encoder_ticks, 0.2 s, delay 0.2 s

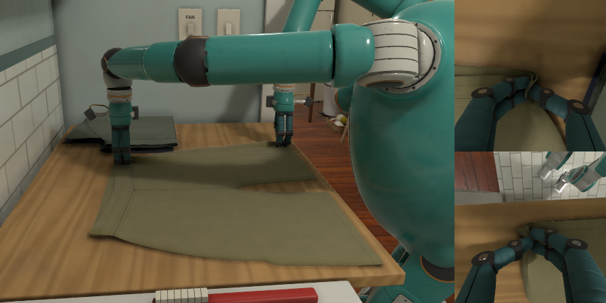R joints 133 39 -129 119 -74 37 137, 368 -76 16, -2 3 -100, -63 78 3, 0, tips 0 -5 139, 12 8 143, -12 8 143. L joints 91 45 -76 48 -89 84 -29, 632 273 16, -2 2 -100, 63 -78 -3, 0, tips 0 6 139, 12 -8 142, -12 -9 142. Torso joints 457. Base. Camera -124 1050 412, 48 -81 -33, -86 -52 2
3561,2493,578,3405,1210,2464,3605,0,0,-5,139,12,8,143,-12,8,143,3088,2557,1186,2590,1035,3002,1715,0,0,6,139,12,-8,142,-12,-9,142,457,0,0,2048

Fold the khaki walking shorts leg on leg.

3562,2487,581,3405,1211,2464,3611,0,0,1,138,12,1,140,-12,1,141,3084,2565,1187,2600,1036,3000,1716,0,0,-11,132,12,7,137,-12,6,137,457,0,0,2048
